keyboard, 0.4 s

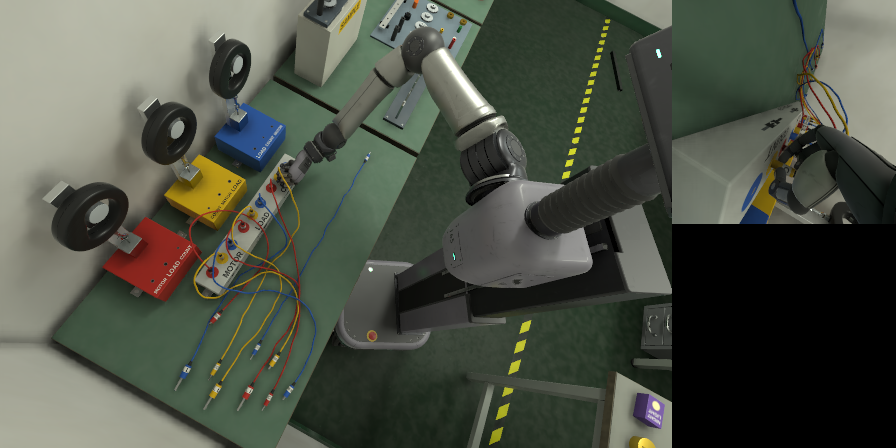R -29 835 464, -80 58 13, -16 0 -99, 1, tips 12 29 91, 15 48 93, 5 38 53, -9 36 47. Base. Camera 891, 16 92 36, 99 -17 0

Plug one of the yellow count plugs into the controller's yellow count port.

> r1 z12 thumb 1 -7 0 index -1 9 -1 middle 0 0 4 ring 0 -1 4
